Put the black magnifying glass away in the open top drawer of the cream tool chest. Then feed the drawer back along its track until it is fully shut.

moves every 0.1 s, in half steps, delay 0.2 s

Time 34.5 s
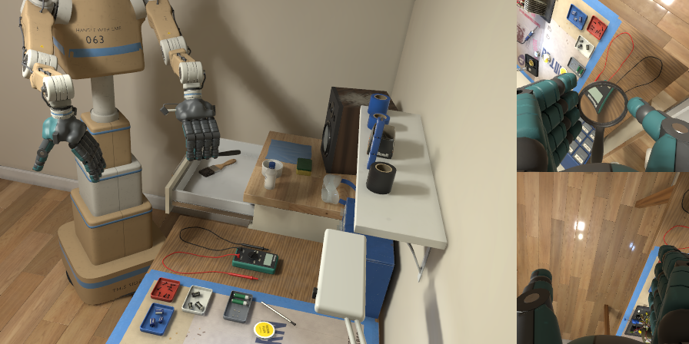C531 R372708588500600500600500500156t500404681i543593684m514593684r486593684l457593684e331653662 L471703619515590458464544582075t500552680i543451683m514451683r486451683l457452683e436651728

hold
hold
R499494510500500500500
hold
hold
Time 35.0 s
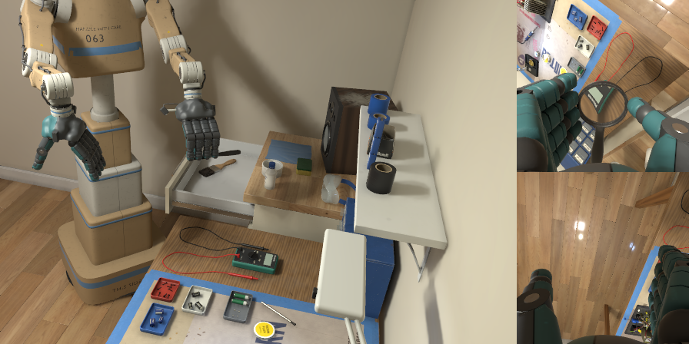C531 R372707588500600500600500500156t500404681i543593684m514593684r486593684l457593684e331652662 L471703619515590458464544582075t500552680i543451683m514451683r486451683l457451683e436650728

L499504524501500501500
L501514540503496503500
L506528558504492504500
L508536568504492504500
L509546578509490505500
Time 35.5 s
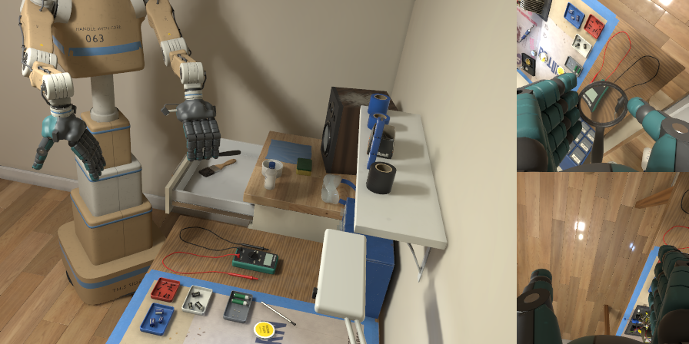C531 R372707588500600501600500500156t500404681i543593684m514593684r486593684l457593684e331652662 L472706624515590460461543582075t500552680i543451683m514451683r486451683l457451683e437659732

L511550582510488507500
L511552585510488507500
L511554587510488507500
L513552586510486507500
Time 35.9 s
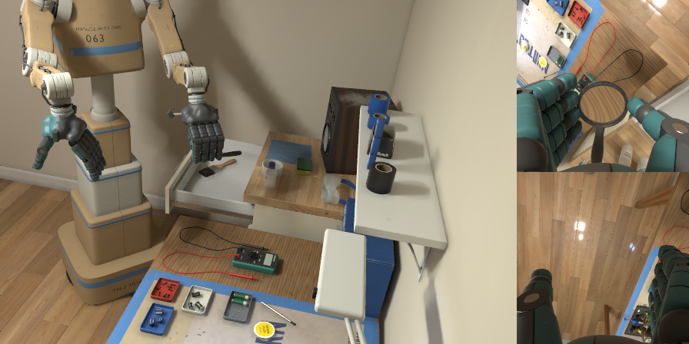C531 R372707588500600501600500500156t500404681i543593684m514593684r486593684l457593684e331652662 L474718642513593466452536580075t500552680i543451683m514451683r486451683l457451683e438675742

L514552587511486505500
L514552587513488507500
L513552586512488508500
L513552586510488507500
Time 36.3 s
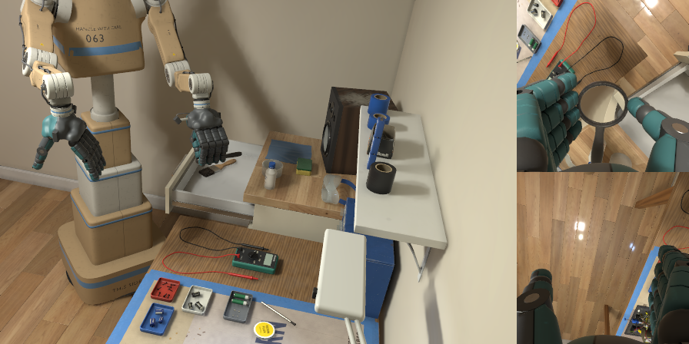C531 R372707588500600501600500500156t500404681i543593684m514593684r486593684l457593684e331652662 L477729658512596474444529578075t500552680i543451683m514451683r486451683l457451683e438687753

L511554587510488507500
L513552586510486507500
L513552586511486505500
L513552586511488505500
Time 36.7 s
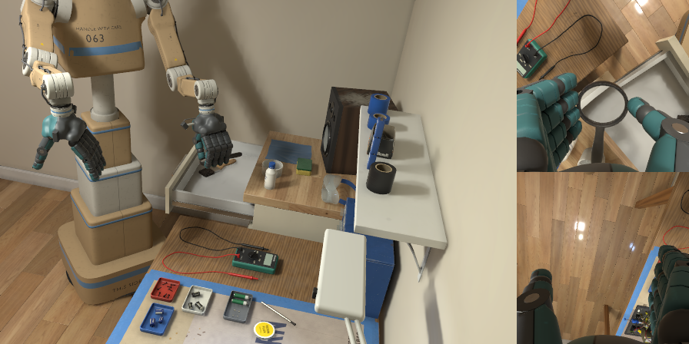C531 R372707588500600500600500500156t500404681i543593684m514593684r486593684l457593684e331652662 L479741677509598481435520574075t500552680i543451683m514451683r486451683l457451683e438695765

L513552586510488507500
L513552586510488507500
L511554585512488508500
L511560579512486508500
